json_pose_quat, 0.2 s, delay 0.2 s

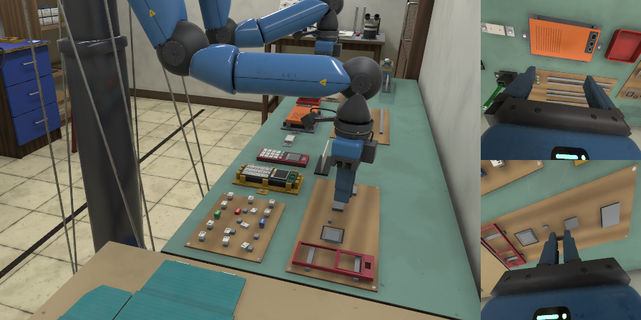R 557 -152 52, 0 0 -100, 9 100 0, 15. L 408 383 136, 0 0 -100, 0 100 0, 94. Base. Camera 608 -871 440, -31 85 -42, 93 35 2
{"right": {"position": [0.557, -0.152, 0.052], "rotation": [0.000, 0.045, 0.999, -0.001], "gripper": 0.015}, "left": {"position": [0.408, 0.383, 0.136], "rotation": [0.001, 0.000, -1.000, 0.000], "gripper": 0.094}, "base": [0.000, 0.000, 0.000]}

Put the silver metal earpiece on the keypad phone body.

{"right": {"position": [0.480, -0.094, 0.052], "rotation": [0.001, -0.005, 1.000, 0.002], "gripper": 0.000}}
